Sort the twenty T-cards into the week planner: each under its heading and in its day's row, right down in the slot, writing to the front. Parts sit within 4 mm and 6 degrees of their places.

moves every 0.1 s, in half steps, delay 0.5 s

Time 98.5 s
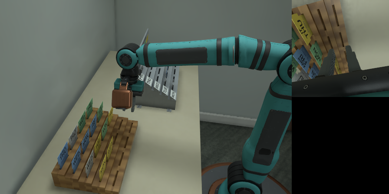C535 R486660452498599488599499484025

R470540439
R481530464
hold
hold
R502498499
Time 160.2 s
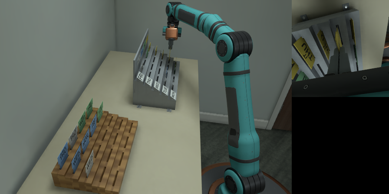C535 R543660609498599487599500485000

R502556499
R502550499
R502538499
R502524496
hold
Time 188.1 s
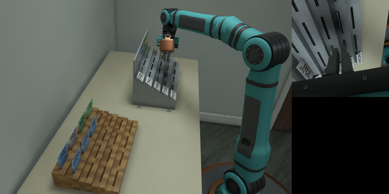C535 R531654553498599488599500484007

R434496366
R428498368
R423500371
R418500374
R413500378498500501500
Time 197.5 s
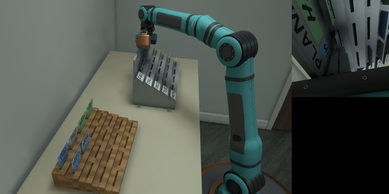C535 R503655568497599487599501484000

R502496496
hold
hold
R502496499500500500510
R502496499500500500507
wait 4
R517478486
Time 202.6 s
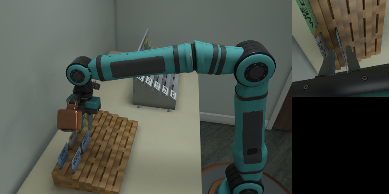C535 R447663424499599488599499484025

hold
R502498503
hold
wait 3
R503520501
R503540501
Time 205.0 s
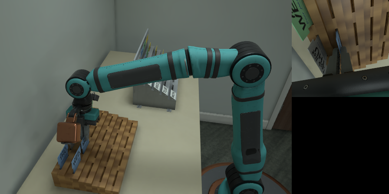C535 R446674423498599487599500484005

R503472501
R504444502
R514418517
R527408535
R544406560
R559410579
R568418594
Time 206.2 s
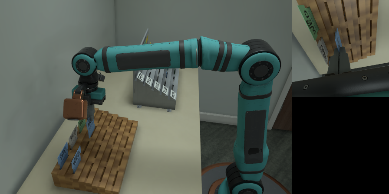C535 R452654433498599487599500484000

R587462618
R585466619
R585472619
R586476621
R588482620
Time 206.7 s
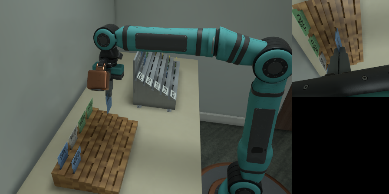C535 R468642455498599487599500484000

R588486620
R588490620
R586494621
R587498622
R587502622
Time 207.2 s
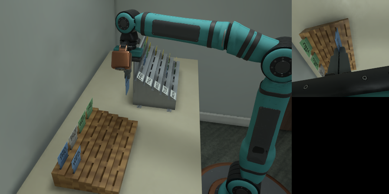C535 R486636479498599487599500484000

R589508621
R588512620
R588516620
R588520620
R588526620
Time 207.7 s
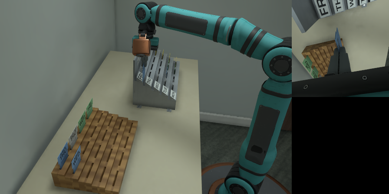C535 R501634502498599486599500484000

R588534617
R586542613
R584550610
R582560604
R578568597
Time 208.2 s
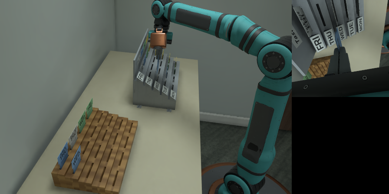C535 R521637529498599486599500484000

R567578581
R554584560
R534584533
R518576512
R507550500
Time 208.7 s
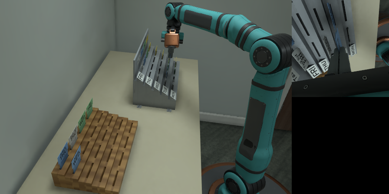C535 R536645550498599487599500484000

hold
hold
hold
R501498497
hold
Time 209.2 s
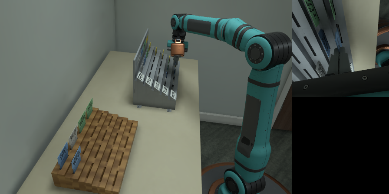C535 R546662562498599487599500484000

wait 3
R502496496
hold
hold
R501506497
R499514498
R499520498
R501522497
R502532496
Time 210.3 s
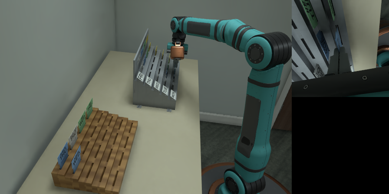C535 R547665561498599487599500484000

R502546496
R502554499
R502554499
R502546499
R502532499
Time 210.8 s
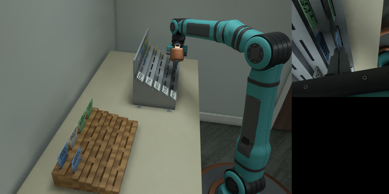C535 R546668561498599487599499484000

R502518499
hold
hold
hold
R501496497500500500510
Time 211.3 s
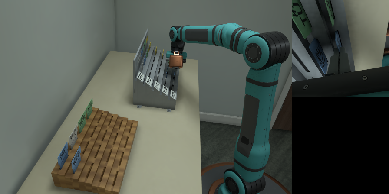C535 R546679561498599487599500484000

R501496497500500500508
hold
hold
hold
hold
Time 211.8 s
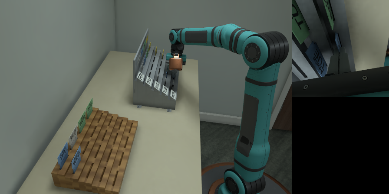C535 R546681561498599487599499484000

R503474498
R502450496
R495430484
R484426468
R468430444
R455436424
R444446407
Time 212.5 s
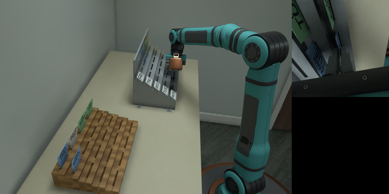C535 R546681561499599487599499484007

R437454396
R430462386
R426468379
R422474377
R421478375
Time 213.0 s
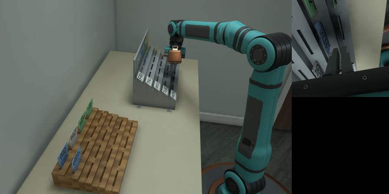C535 R543668556499599487599499484007

R421484375
R420488373
R420490373
R420492373
R421494372
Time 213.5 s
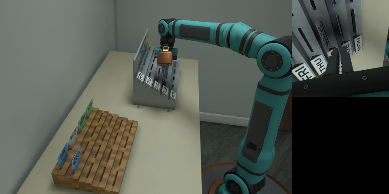C535 R527660531499599488599499484007

R421496372
R421496372
R420496373
R420494373
R420494373
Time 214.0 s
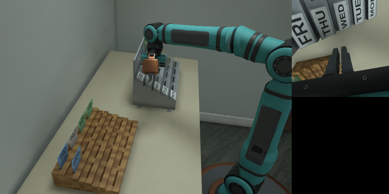C535 R511657506499599488599499484007

R420494373
R420494373
R420494373
R420494373
R420494373
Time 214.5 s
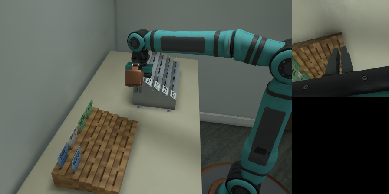C535 R494657480499599488599499484007

R420494373499500503518
R420496373
R420498373
R420502373
R421504375
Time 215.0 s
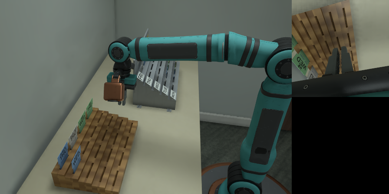C535 R477656455499599488599499484007

R423510378
R427516385
R433524398
R442532411
R454536430
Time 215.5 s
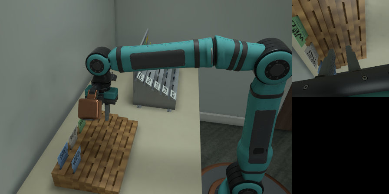C535 R461656429498599488599500484025

R468538447
R483526470
R493512486
hold
hold
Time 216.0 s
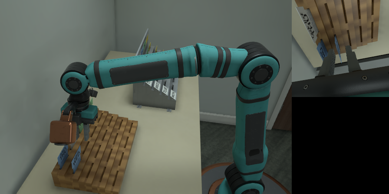C535 R446659406498599488599500484025

hold
hold
hold
R502498503
R502498506
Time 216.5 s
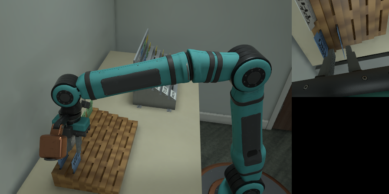C535 R442665399498599488599500484025

hold
R502496503
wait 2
R503518501
R503538501
R503550501
R503544501
R503526501
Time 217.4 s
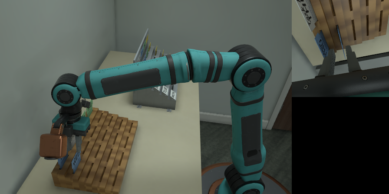C535 R442665400498599487599500484025

hold
hold
R501498502500500500490
hold
hold
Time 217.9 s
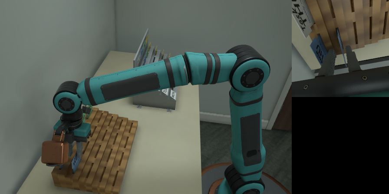C535 R442672400498599488599500484025

hold
hold
hold
R503496501498500501486
hold
hold
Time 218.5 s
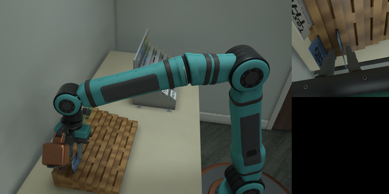C535 R442673400498599488599500484025

R501498502500500500500
hold
hold
R502476499
R503456501
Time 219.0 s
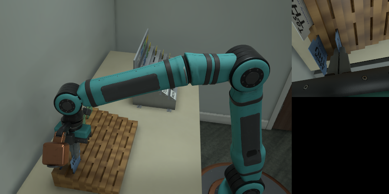C535 R442673400498599487599500484000

R506434506
R512424518
R521420539
R529422560
R540426584
R547430598
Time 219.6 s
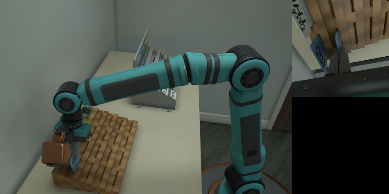C535 R442671400498599487599500484000

R556434611
R560438618
R564444623
R565448625
R566452627
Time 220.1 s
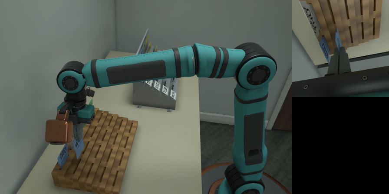C535 R446656408498599487599500484000

R564456628
R564460628
R564466628
R565470625
R565472625
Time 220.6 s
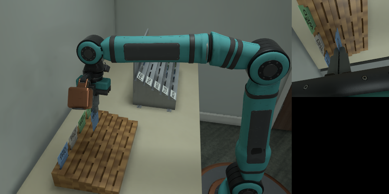C535 R458643432498599486599500484000

R565476625
R563480626
R563484626
R563486626
R564490628
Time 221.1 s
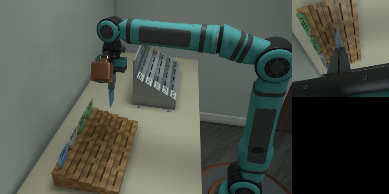C535 R471636458498599486599500484000

R564492630
R562496631
R561498634
R561500634
R564502635
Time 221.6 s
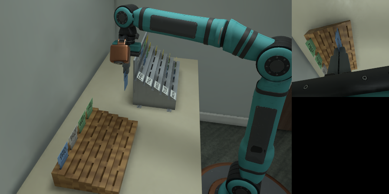C535 R482632481498599486599500484000

R563504633
R563508633
R563514633
R566518634
R566524631
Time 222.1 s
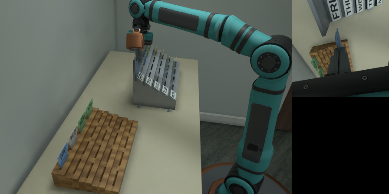C535 R495631508497599486599500484000

R568532625
R564542616
R560550602
R550560580
R540568558
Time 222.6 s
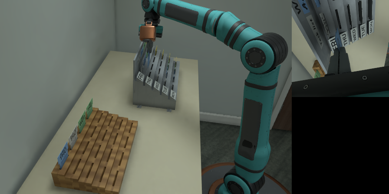C535 R508633536497599486599500484000

R526570529
R514564507
R505544497
hold
hold
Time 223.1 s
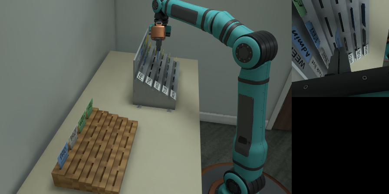C535 R522642561498599487599500484000

hold
hold
hold
R502498496
R501498494
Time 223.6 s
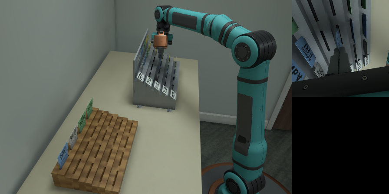C535 R525654565498599487599500484000

hold
R501496494
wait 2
R502506499
R503514501
R503520501
R503524501
R502534499
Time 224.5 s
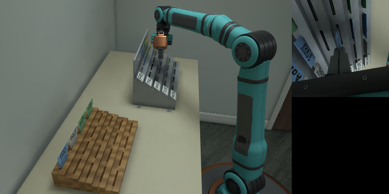C535 R525654564498599487599500484000

R502546499
R502554499
R503554498
R503544498
R502532496
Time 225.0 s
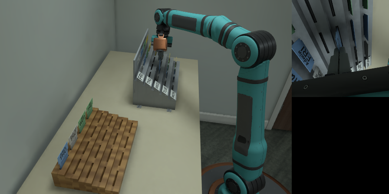C535 R525658565498599487599500484000

R501516497
hold
hold
hold
R502498499500500500510
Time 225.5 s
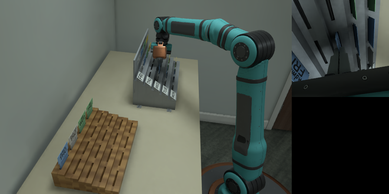C535 R525668565498599487599500484000

R502498499500500500508
hold
hold
hold
hold
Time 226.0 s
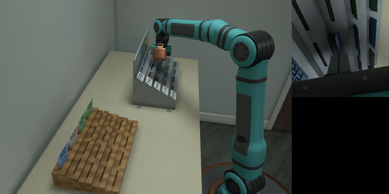C535 R525670565498599487599500484001

R503474498
R502450496
R498430482
R490428463
R481436438
R474444417
R467452398
R462458384501500502500
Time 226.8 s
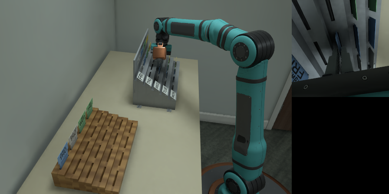C535 R525668565498599487599500484007

R456468374499500503500
R451474367
R445480364499500503500
R437484364499500503500
R431488368
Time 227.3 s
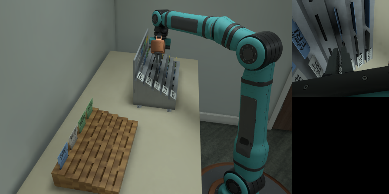C535 R521655553498599487599500484007

R424492373499500503500
R416496378
R407498384501500504500
R398500392
R391502399499500506518
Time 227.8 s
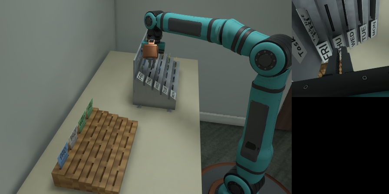C535 R510650526497599488599501484007

R382504407
R377506413
R374510420499498503500
R375514422
R376520428
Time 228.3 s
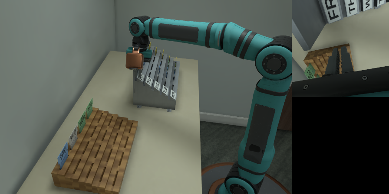C535 R492649502496599489599502484007

R382524433499500503500
R393530443
R408534450
R427538462
R445536471
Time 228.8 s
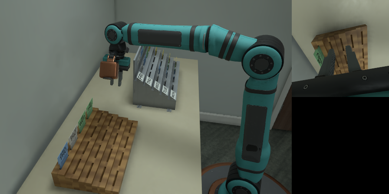C535 R470651486495599488599504484025

R467526483499500503500
hold
hold
hold
hold
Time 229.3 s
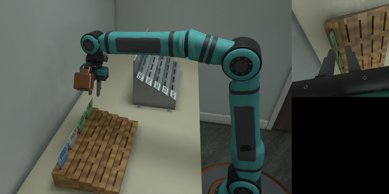C535 R446658473494599488599504484025

hold
hold
R503498501
hold
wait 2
R502520499
